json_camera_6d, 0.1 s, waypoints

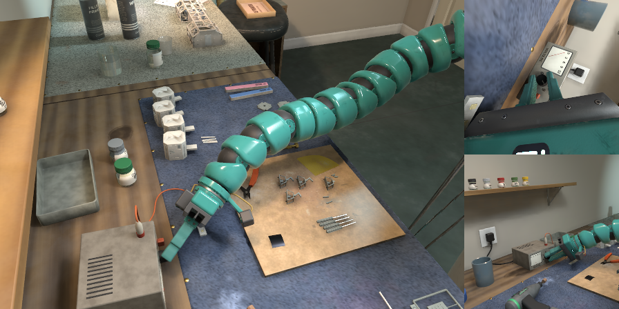R -115 181 693, -56 79 -27, 15 -22 -96, 21. Camera 620, 0 -77 -64
{"arm": {"position": [-0.115, 0.181, 0.693], "rotation": [0.817, 0.577, -0.006, 0.151, -0.224, -0.963], "gripper": 0.021}}

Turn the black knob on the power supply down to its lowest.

{"arm": {"position": [-0.113, 0.184, 0.693], "rotation": [0.723, 0.674, 0.149, 0.196, 0.006, -0.981], "gripper": 0.018}}
